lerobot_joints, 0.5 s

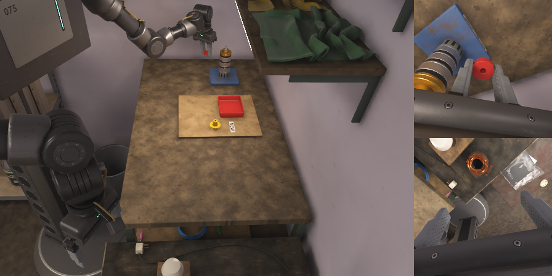R joints 102 41 -116 97 -71 7 145, 538 -333 285, 0 0 -100, 0 -100 0, 110. L joints 15 31 58 71 26 -97 -15, 286 789 141, 7 14 -99, -96 28 -3, 30. Torso joints 944. Base. Camera 880 -578 929, -28 68 -68, 91 42 4
{"right_j1.pos": 102.1, "right_j2.pos": 40.6, "right_j3.pos": -115.9, "right_j4.pos": 96.5, "right_j5.pos": -71.2, "right_j6.pos": 7.1, "right_j7.pos": 145.0, "right_grip.pos": 100, "left_j1.pos": 14.6, "left_j2.pos": 31.4, "left_j3.pos": 58.2, "left_j4.pos": 71.3, "left_j5.pos": 26.2, "left_j6.pos": -97.3, "left_j7.pos": -15.1, "left_grip.pos": 27, "t1.pos": 944.3, "forward.pos": 0.0, "left.pos": 0.0, "turn_left.pos": 0.0}

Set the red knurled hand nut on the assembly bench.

{"right_j1.pos": 102.1, "right_j2.pos": 40.5, "right_j3.pos": -115.9, "right_j4.pos": 96.5, "right_j5.pos": -71.2, "right_j6.pos": 7.1, "right_j7.pos": 145.0, "right_grip.pos": 100, "left_j1.pos": 11.7, "left_j2.pos": 24.9, "left_j3.pos": 64.4, "left_j4.pos": 64.2, "left_j5.pos": 2.8, "left_j6.pos": -90.7, "left_j7.pos": -45.2, "left_grip.pos": 1, "t1.pos": 944.4, "forward.pos": 0.0, "left.pos": 0.0, "turn_left.pos": 0.0}
